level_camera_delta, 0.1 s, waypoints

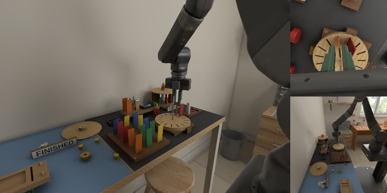R 153 225 667, 0 100 0, 90 0 -44, 13. Base. Camera 1117, 0 28 96, 100 0 0

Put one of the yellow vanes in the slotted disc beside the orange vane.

R498450498500500499500 B500500500
